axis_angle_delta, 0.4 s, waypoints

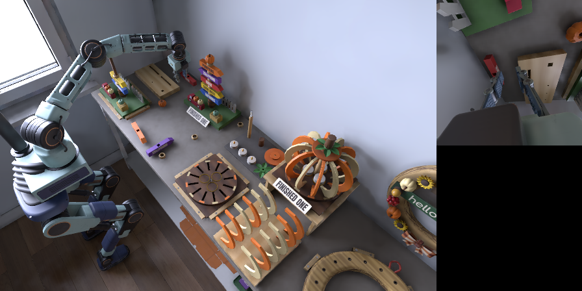R 722 126 85, 16 31 -94, -99 -1 -17, 36. Base. Camera 95 -972 1053, 39 49 -78, 77 -63 -1

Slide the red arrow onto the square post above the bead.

position: 4.7 0.9 -1.9; rotation: -0.73 -0.66 -0.15 3.4
base: 0.0 0.0 0.0
